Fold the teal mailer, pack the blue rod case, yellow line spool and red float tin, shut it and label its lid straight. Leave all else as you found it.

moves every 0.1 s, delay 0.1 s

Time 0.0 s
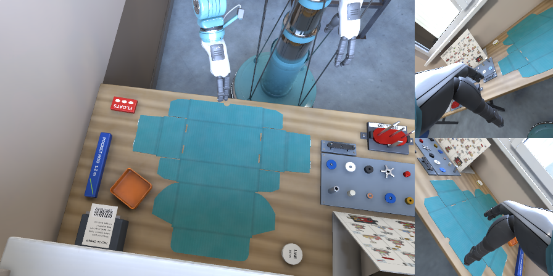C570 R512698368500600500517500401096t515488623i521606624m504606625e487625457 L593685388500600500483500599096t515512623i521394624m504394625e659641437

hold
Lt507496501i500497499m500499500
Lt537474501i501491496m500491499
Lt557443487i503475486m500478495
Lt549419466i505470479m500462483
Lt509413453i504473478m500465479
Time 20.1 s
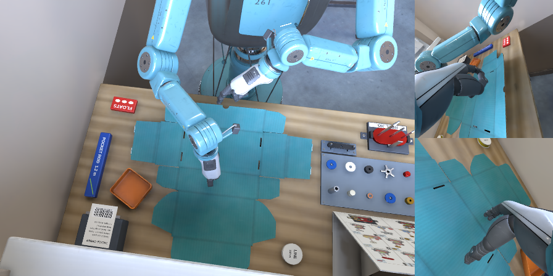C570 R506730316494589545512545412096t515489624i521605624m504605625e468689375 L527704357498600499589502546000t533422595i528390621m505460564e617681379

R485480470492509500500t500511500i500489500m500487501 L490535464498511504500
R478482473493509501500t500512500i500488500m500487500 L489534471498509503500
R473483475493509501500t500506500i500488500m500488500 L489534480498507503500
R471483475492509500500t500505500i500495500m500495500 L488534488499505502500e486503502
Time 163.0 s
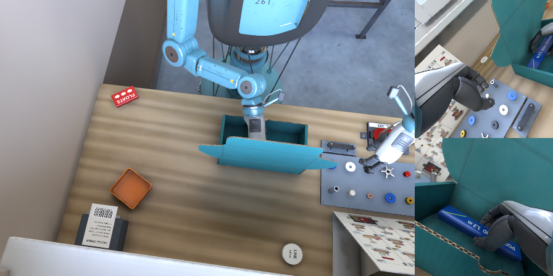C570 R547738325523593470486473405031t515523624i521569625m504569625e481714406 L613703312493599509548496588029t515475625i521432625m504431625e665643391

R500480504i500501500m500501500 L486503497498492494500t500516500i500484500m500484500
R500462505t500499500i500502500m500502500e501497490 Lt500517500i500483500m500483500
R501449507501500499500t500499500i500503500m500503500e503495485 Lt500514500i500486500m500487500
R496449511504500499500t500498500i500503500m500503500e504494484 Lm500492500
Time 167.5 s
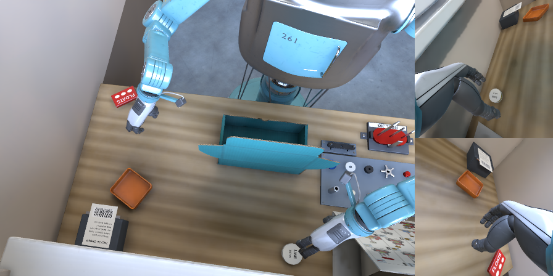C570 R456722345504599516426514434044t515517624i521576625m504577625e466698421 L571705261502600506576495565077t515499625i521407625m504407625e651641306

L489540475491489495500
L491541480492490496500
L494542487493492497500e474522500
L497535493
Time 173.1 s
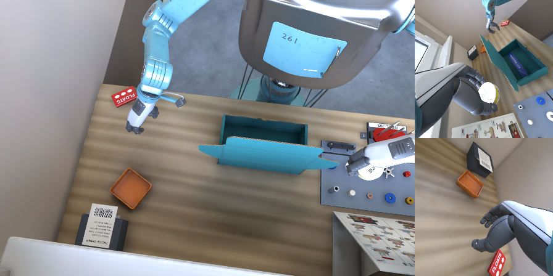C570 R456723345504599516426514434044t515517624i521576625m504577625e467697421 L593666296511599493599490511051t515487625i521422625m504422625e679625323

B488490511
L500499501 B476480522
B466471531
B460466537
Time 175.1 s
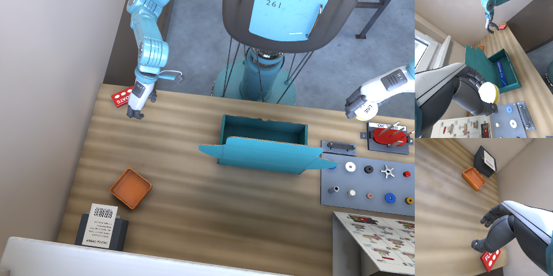C570 R454723358501599516437513424047t515516624i521578625m504578625e452697436 L598668333511599494596491526051t515487625i521422625m504422625e679626373

R464502529494516502500t500483500i500517500m500517500 L462539506498511503500
R464502530494516502500t501483499i500514500m500517500 L463540506498511503500e478510478
R465504529494515502500t501487499i500509500m500513500 L462540506498511503500
R472513523495513502500i500507499 L462540506498511503500
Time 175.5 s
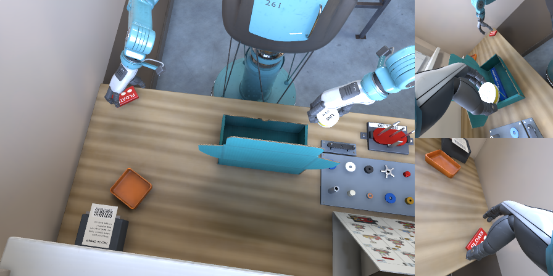C570 R440723370501600506421505439088t515495624i521599626m504599625e452696451 L582685335507599490599494510051t515487625i521422625m504422625e670631364

R480522516496510502500 L463540506499510503500
R490525508498506501500 L464541505498511503500
R497521503 L466541505498511503500e468521483
R500513500 L478536504498508502500
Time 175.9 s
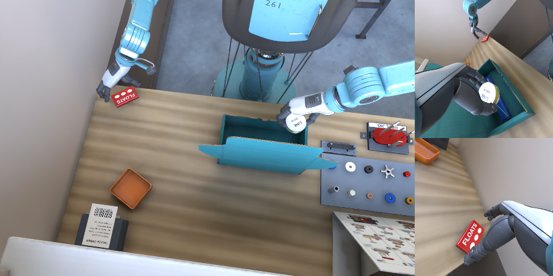C570 R431731377500600500412500452096t515488623i521605624m504606625e456698460 L566702337501599487600498494051t515487625i521422625m504422625e658638355

L491529502t500481497i499512498m501507499
L499517500500501501500
L500506499
hold
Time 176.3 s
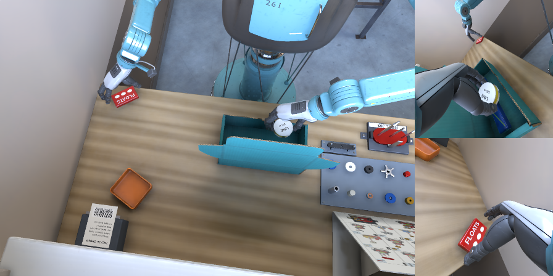C570 R430734377500600500412500452096t515488623i521606624m504606625e457699461 L560714338498599486599500487051t515488624i521422625m504421625e651645352

hold
hold
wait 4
L500516498
L499533497
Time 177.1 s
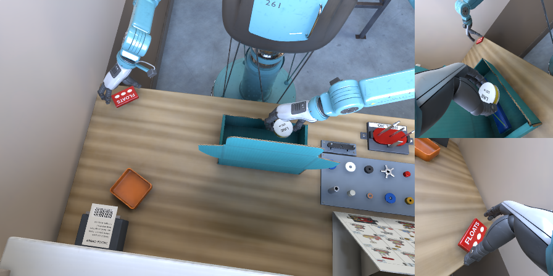C570 R431734377500600500412500452096t515488623i521606624m504606625e457699461 L560715338498599486599500487051t515488624i521422625m504421625e652645352

L499542498
L499540499t502480497e491520499
L500534499e492516500
L500528498
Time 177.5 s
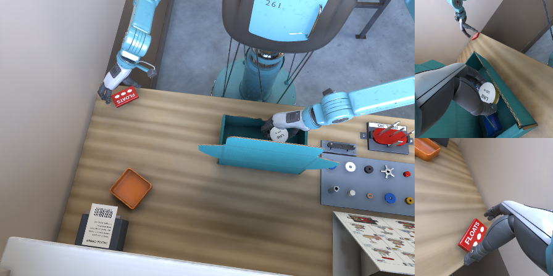C570 R431734377500600500412500452096t515488623i521606624m504606625e457699461 L559730337498599487599500487051t515488624i521422625m504421625e648653351

L499520497
L500514496
L500507497
hold
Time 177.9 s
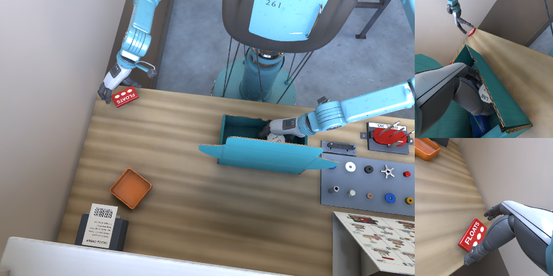C570 R430734377500600500412500452096t515488623i521606624m504606625e458699461 L559739336498599487599500487051t515487624i521422625m504421625e646658352

hold
hold
hold
R500506501500501500500 Lt501490499i499506499m500504499
R500511501500502500500 Lt500501500i500501500m500501500
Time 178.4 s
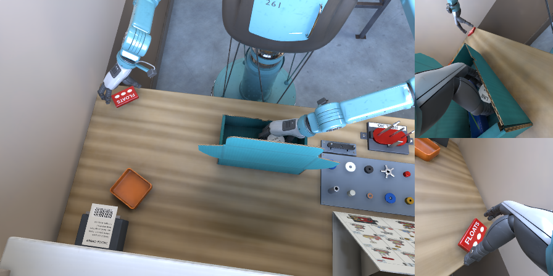C570 R430734377500600500412500452096t515488623i521606624m504606625e458699461 L559739336498599486599500487051t515488624i521422625m504421625e646659352

R500514501500502500500 Li500499500m500499500
R500513500499502500500 Lt500501500i500498500m500498500
R501509500 Lt500501500i500497500m500497500
Lt500502500i500497500m500497500
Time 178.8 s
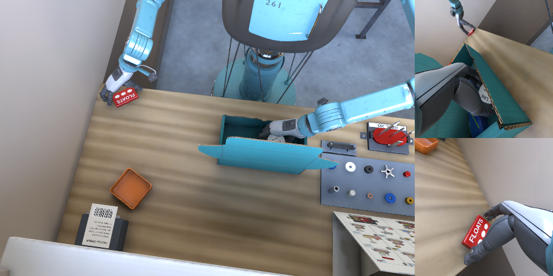C570 R431740377500600500411500455096t515488623i521606624m504606625e460700461 L559739336498599486599500487055t515490624i521420625m504420625e646659352

Lt500503500i500494500m500495500
Lt500501500i500494500
Li500495500m500498500
Rt500501500i500497501m501499500
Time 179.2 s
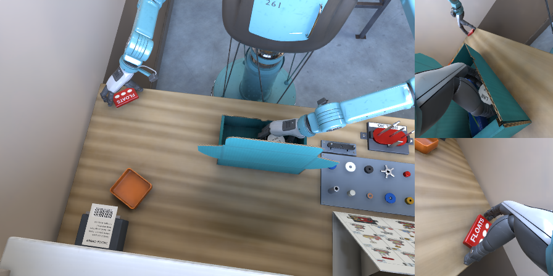C570 R431740377500600500411500455096t515488623i521606624m504606625e460701461 L559739336498599486599500487062t515492624i521415625m504415625e646659352

Rt500506501i500489501m501493500
Rt500511501i500485501m500488500
Rt500515501i500488500m500488500 Li500501500
Rt499506500i500496500m500495500
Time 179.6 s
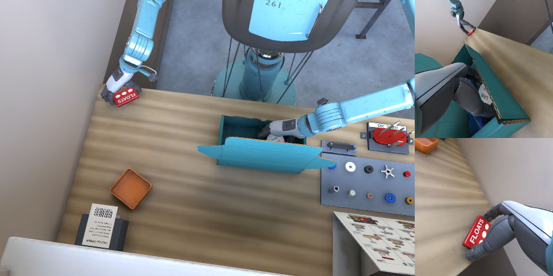C570 R431740377500600500411500455084t516496624i521593625m504596625e460701461 L559739336498599486599500487063t515492624i521413625m504415625e646659352

Rt499502500i500498500
Rt500509501i500493501m500497500 Li500501500
Rt501517502i500489501m500495500 Li500502501
Rt501522501i500486501m500493500
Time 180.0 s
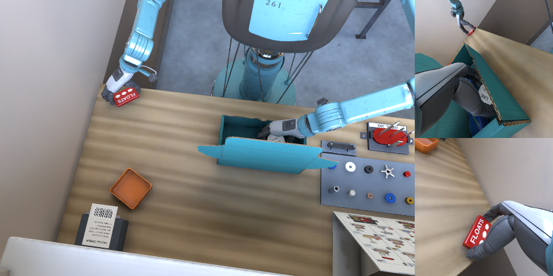C570 R431740377500600500411500455081t515497624i521593625m504594625e460701461 L559739336498599486599500487063t515492624i521414625m504415625e646659352

R500497500 L500488500
R500492500 L500472500i500501500
R499479500i499485500 L499460499
R500467500 L500458500i500500499e507475499
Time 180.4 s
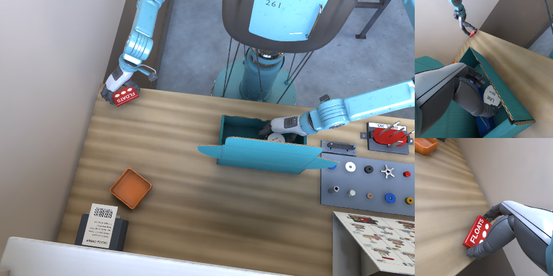C570 R431739377500600500411500455080t515499624i521593625m504594625e460700461 L559734336498599486599500487062t515492624i521415626m504415625e647656351

R500472500 L500458500e506474499
R500487500 L500459500e506476500
L500471500
L500487500
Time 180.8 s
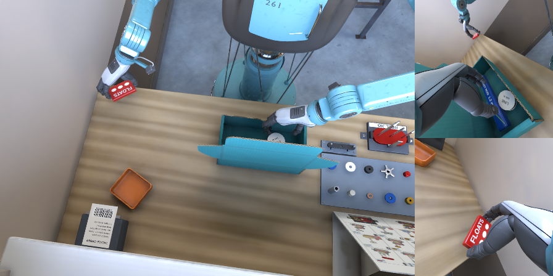C570 R431729377500600500411500455080t515498624i521592625m504594625e457699460 L559717336498599486599500487062t515492624i521415625m504415625e650646351

L500498500
hold
hold
hold
R505499498501493500500 L518496502500494503500
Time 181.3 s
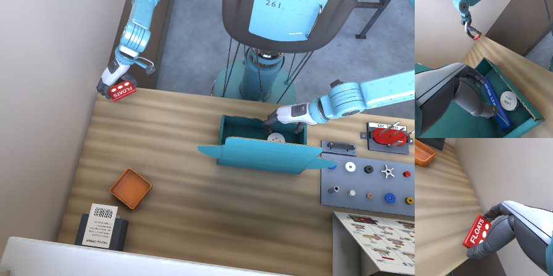C570 R431729377500600500411500455080t515498624i521592625m504594625e457699460 L559713336498599486599500487062t515492624i521415625m504415625e651644351

R511497496501485500500 L536492504501487505500
R515495495500481500500 L548489505502484506500
R516496495500481500500e492489509 L549489506502485506500
R517497494500481500500 L549489506502486506500
